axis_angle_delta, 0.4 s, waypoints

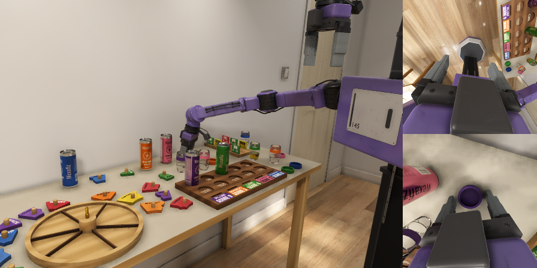R 612 -564 23, 18 -13 -97, -59 -81 0, 72. L 411 102 476, 0 0 -100, 0 -100 0, 94. Base. Camera 872 734 466, -24 -94 -25, -97 24 4

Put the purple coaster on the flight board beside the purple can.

right position: 0.0 0.0 0.0; gripper: 6.3
left position: 0.0 0.1 0.0
base: 0.0 0.0 0.0
